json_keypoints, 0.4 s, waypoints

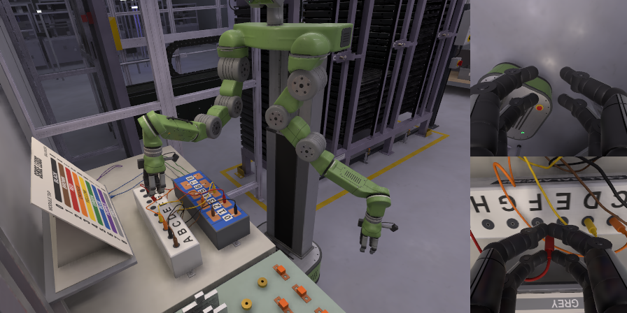R 619 -50 1003, 17 -3 -99, 16 99 0, 0, tips 19 -6 146, 18 5 146, -18 9 146, -18 -8 146. L 4 490 669, 0 1 -100, 89 47 0, 24, tips 18 20 146, 18 -20 147, -18 -20 147, -18 20 147. Base. Camera 917 777 1586, -56 -67 -49, -75 66 -6
{"right": {"points": [599.1, -47.5, 1120.9, 617.8, -60.4, 1002.7, 621.0, -40.6, 1002.7], "thumb": [18.5, -6.1, 145.8], "index": [18.4, 5.0, 145.7], "middle": [-18.4, 9.3, 146.0], "ring": [-18.4, -8.3, 146.3]}, "left": {"points": [4.0, 489.4, 789.2, 23.0, 500.3, 669.2, -15.5, 480.0, 669.1], "thumb": [18.5, 19.8, 146.5], "index": [18.4, -19.7, 146.6], "middle": [-18.4, -19.8, 146.6], "ring": [-18.4, 19.7, 146.6]}, "base": [0.0, 0.0, 0.000]}

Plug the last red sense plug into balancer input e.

{"right": {"points": [582.6, -31.0, 1112.4, 625.0, -39.3, 1000.0, 623.9, -19.4, 999.9], "thumb": [18.5, 1.7, 141.8], "index": [18.4, -6.7, 139.8], "middle": [-18.4, -3.2, 141.1], "ring": [-18.4, 4.6, 140.5]}, "left": {"points": [4.1, 489.1, 789.3, 23.0, 500.0, 669.3, -15.4, 479.9, 669.3], "index": [18.4, -19.6, 146.6], "middle": [-18.4, -19.7, 146.5], "ring": [-18.4, 19.4, 146.5]}, "base": [0.2, -0.1, 0.000]}
